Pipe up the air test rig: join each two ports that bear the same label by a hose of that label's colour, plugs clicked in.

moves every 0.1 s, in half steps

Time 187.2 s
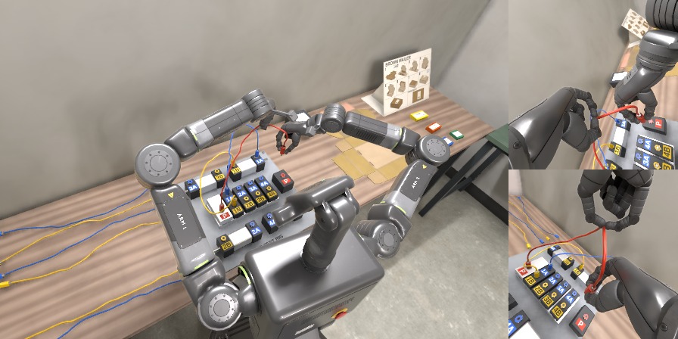C549 R547694442481597488424493565009t515533625i524557625m507558625r490543556l478542551e647655405 L527670446505598517473518405000t520461607i523448608m507455563r490457556l478458551e456634361

R557536562509496503500t502521492i498492496m498488494 L551552554e561520544
R544556549508498503500t502523491i498491496e520530490 L541570540e546528539
R530574536506498502500m499487493 L527586526e527536533
R516586520t502522492 L511596510501498498500e510538525
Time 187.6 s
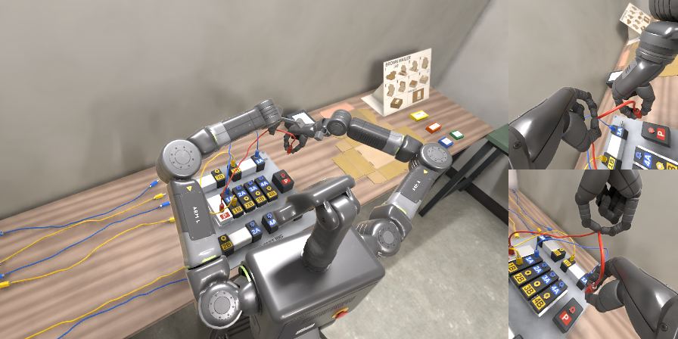C549 R556708453479597492423489562008t515534624i524557625m506557625r490543556l478542551e652662403 L535686454505598518474518405000t520461607i523448608m507455563r490457556l478458551e466639369

R507592509 L503606499e499542521
R502590501 L499606491e496540518
R499586496t501515495i498494498m500490495 L496598488e495538515
R499574496 L496584488502498501500
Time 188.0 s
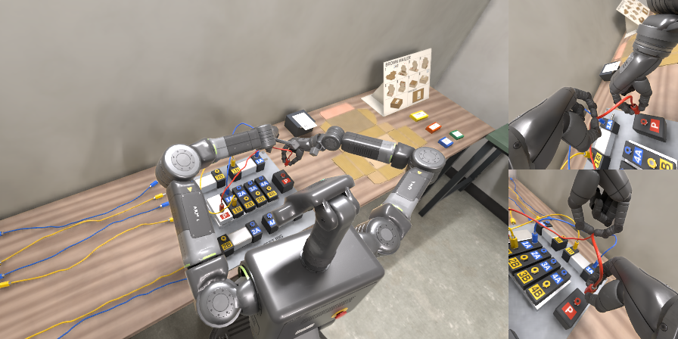C549 R557727453479597492423489562009t515533624i523557625m507558625r490543556l478542551e652668404 L535708453505598518475519405000t520461607i523448608m507455563r490457556l478458551e464648373

R499560497m499490495 L497568490
R499544497i499494498 L496550492
R499532497 L496536494
R499516497 L498518495
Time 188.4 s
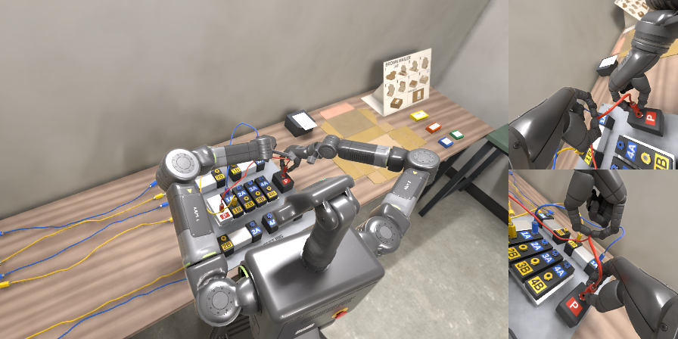C549 R557736453479597492423489562009t515533624i523557625m506558625r490543556l478542551e651671405 L535718452505598518476519405000t520461607i523448608m507455563r490457556l478458551e464654375

L499506496
hold
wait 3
R497496497
R495496496 L496496494
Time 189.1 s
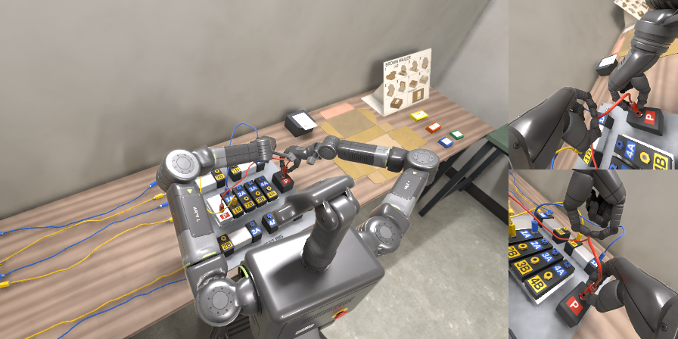C549 R557737453479597492423489562009t515533624i523557625m506558625r490543556l478542551e651671405 L535719452505598518476519405000t520461607i523448608m507455563r490457556l478458551e463655375

L496496492
hold
hold
hold
R497498497501500498500
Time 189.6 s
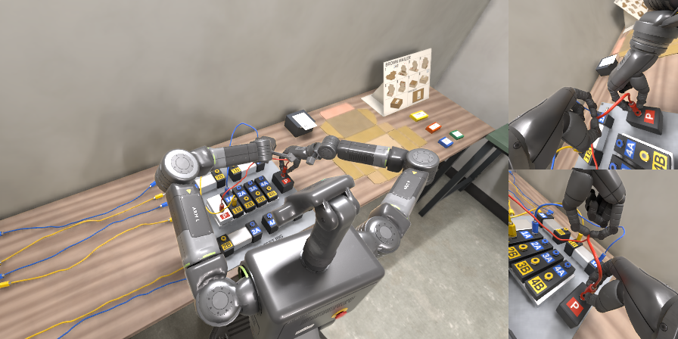C549 R556737453479597492423489562009t515533624i523557625m506558625r490543556l478542551e650671405 L534719451505598518476519405000t520461607i523448608m507455563r490457556l478458551e463655375

R497500497499500496500
R497500497499500496500
R496500499499502496500
R496500499498502495500
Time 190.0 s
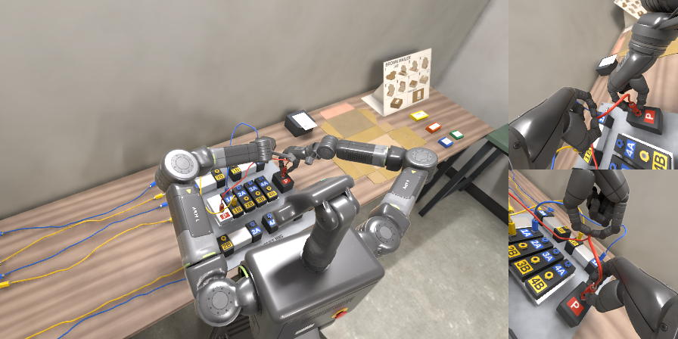C549 R556737453482598492423491563009t515533624i523557625m506558625r490543556l478542551e649671406 L534719451505598518476519405000t520461607i523448608m507455563r490457556l478458551e463655375

R497500497498500495500
R499502497
R499506497501500498500
R499510497
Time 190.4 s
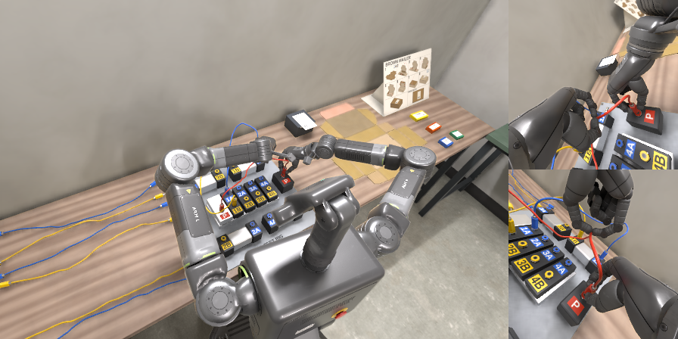C549 R556738453484598491423493563009t515533624i523557625m506558625r490543556l478542551e648671407 L534719451505598518476519405000t520461607i523448608m507455563r490457556l478458551e463655375

R499510497
R499506497
Rt502516494m500489494
Rt502519494i499493498m500488494
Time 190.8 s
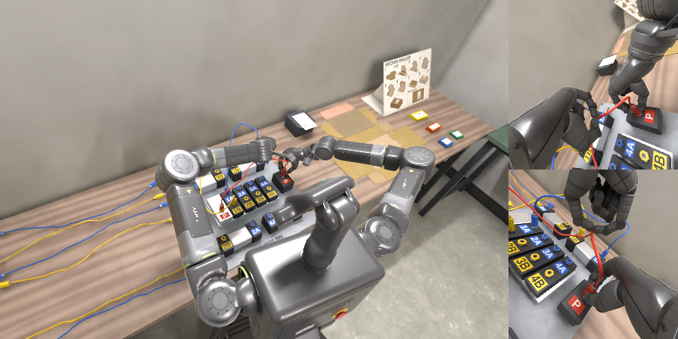C549 R556740453484598491423493563009t515533624i523557625m506557625r490543556l478542551e648671407 L534718451505598518476519405000t520461607i523448608m507455563r490457556l478458551e463655375

Rt502521492i498492497m499487493
R499502496t501522492 Lt499491495
R500508494 L499498497t498499501i496501501m500500502r500501502l500501501
R501514496i499492497m499486493 Lt496516510i495485509m500501507r500502506l501501503
